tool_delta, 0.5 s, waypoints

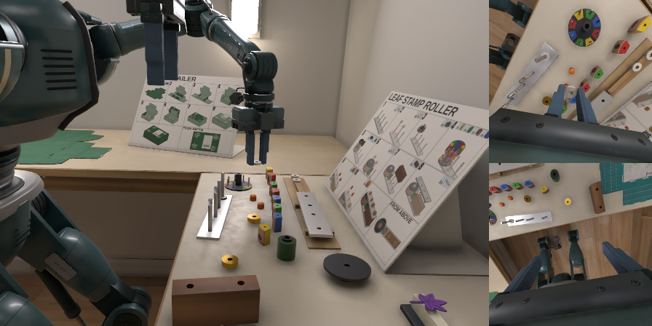R -114 23 518, 0 100 0, 4 0 -100, 110. L 36 220 789, 1 100 0, 91 -1 42, 21. Base. Camera 328, 1 28 96, 100 -3 0

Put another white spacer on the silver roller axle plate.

R500500500 L482400515500500470498 B500500500
